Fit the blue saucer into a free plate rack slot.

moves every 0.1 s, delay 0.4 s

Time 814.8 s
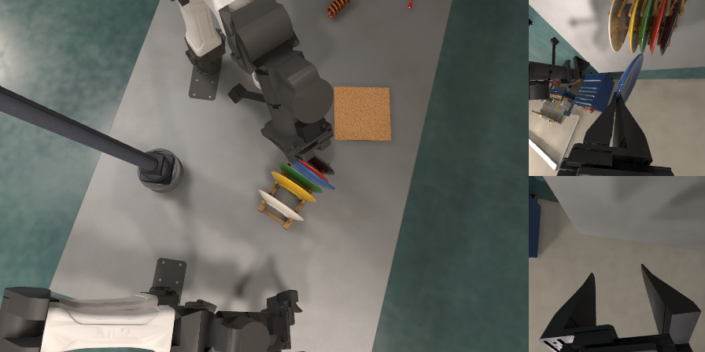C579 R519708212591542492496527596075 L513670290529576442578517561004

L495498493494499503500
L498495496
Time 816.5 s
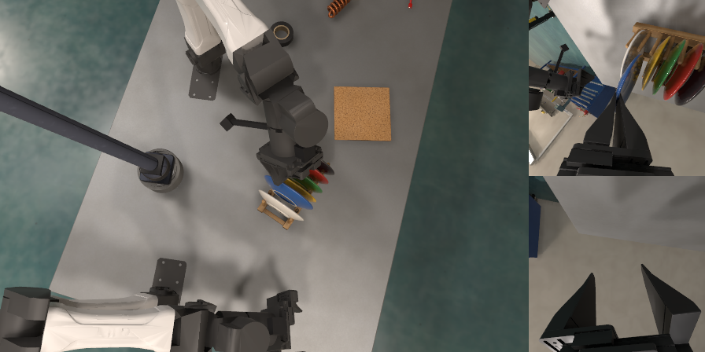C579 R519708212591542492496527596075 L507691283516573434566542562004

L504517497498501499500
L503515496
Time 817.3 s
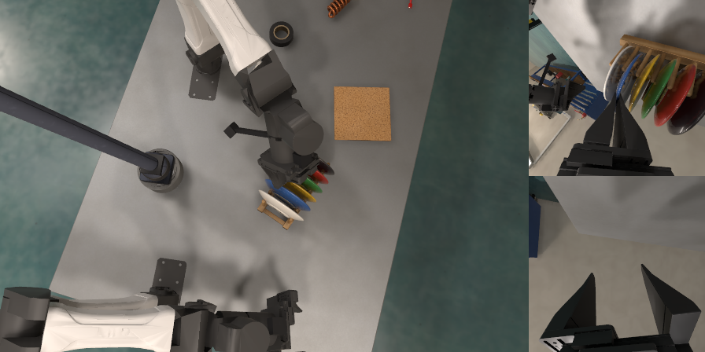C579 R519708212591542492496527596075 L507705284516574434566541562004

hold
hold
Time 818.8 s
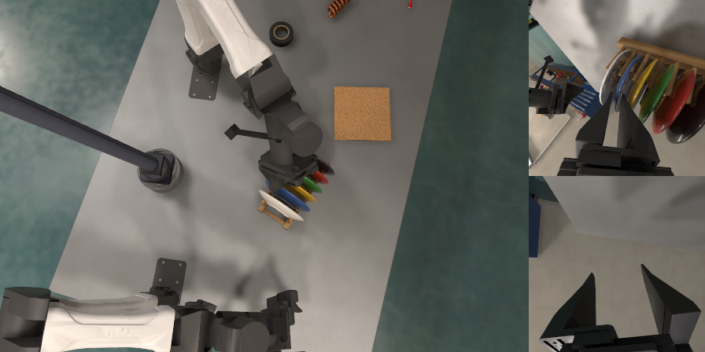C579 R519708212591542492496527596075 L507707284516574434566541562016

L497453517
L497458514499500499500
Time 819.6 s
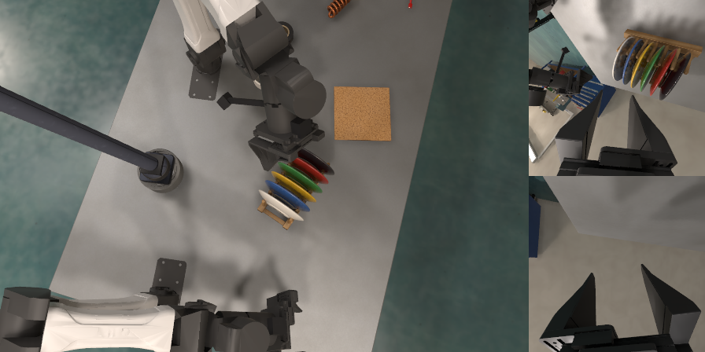C579 R519708212591542492496527596075 L506687293516573434567541562045

hold
hold
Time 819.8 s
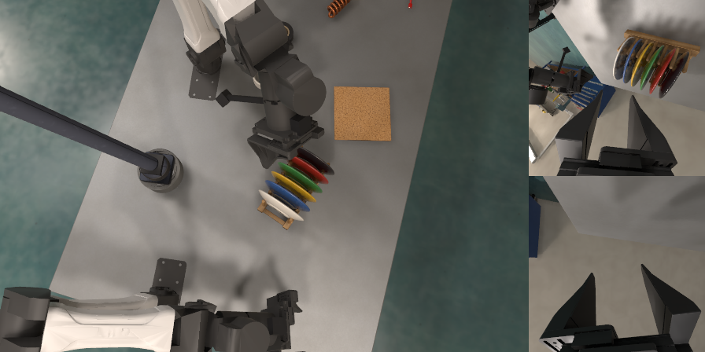C579 R519708212591542492496527596075 L505686294516574434567541562045

hold
hold
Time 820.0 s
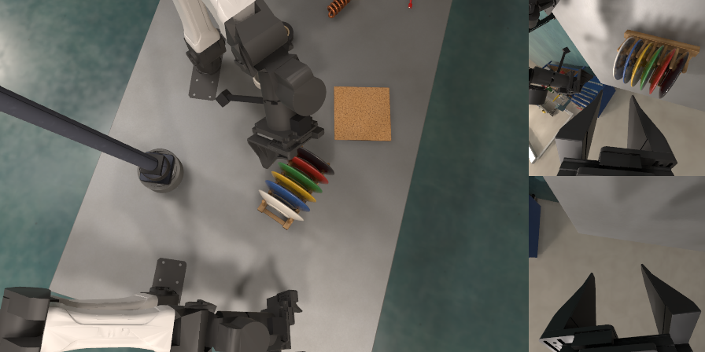C579 R519708212591542492496527596075 L505686294516574434567541562045

hold
hold
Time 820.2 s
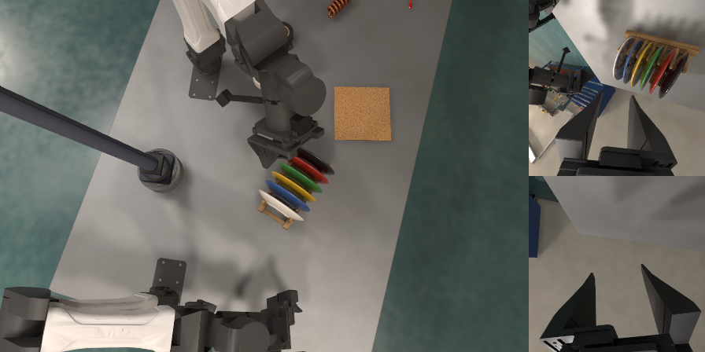C579 R519708212591542492496527596075 L505686294516574434567541562045

hold
hold
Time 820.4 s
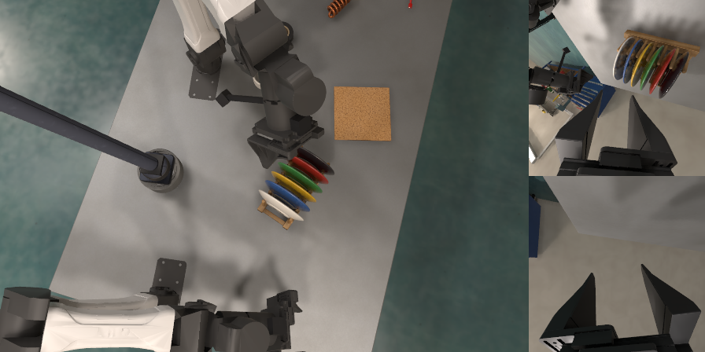C579 R519708212591542492496527596075 L505686294516574434567541562045

done
